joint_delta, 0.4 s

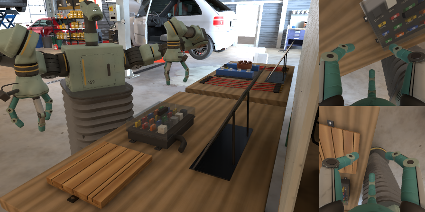R joints 117 48 -105 91 -112 122 -14, 497 -309 1041, -6 -2 -100, -97 -24 6, 70, tips 0 -43 146, 37 22 146, -37 22 146. L joints 127 66 -96 132 -105 126 -35, 312 302 1056, 0 2 -100, 52 -85 -1, 91, tips 0 53 146, 46 -27 147, -46 -27 147. Torso joints 304. Base. Camera 1266 -310 1334, -82 46 -34, 49 87 -1

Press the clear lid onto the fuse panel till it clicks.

R500499500499500500500501t500500500i500500500m500500500 L539557488520482557437501t500500500i500500500m500500500 B500500500
